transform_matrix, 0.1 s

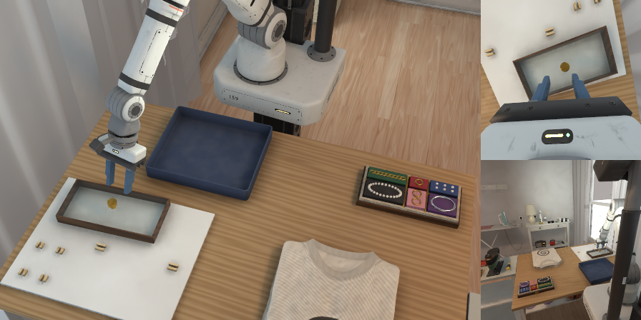R 638 -154 104, 34 -4 -94, -12 -99 0, 44. Base. Camera 1380 476 1248, -61 -25 -75, -38 92 0
matrix: 0.932 -0.120 0.342 0.638 -0.113 -0.993 -0.041 -0.154 0.345 0.000 -0.939 0.104; gripper: 0.044
base: 0.000 0.000 0.000

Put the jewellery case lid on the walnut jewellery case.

matrix: 0.930 -0.127 0.345 0.643 -0.116 -0.992 -0.051 -0.166 0.348 0.007 -0.937 0.102
